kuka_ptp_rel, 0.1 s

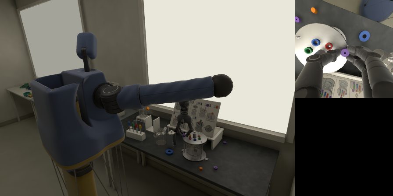R joints 103 53 -118 122 -72 -3 46, 621 -310 184, 0 0 -100, -36 93 0, 14, tips 0 -19 176, 15 18 178, -15 17 178. Torso joints 811. Base. Camera -448 -1109 954, 63 71 -33, 73 -68 -6

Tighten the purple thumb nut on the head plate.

PTP_REL {A1 -0.98, A2 0.14, A3 0.63, A4 -0.08, A5 -0.18, A6 -0.59, A7 10.32}
GRIP(0.1)
SET_torso({t1 4.8})
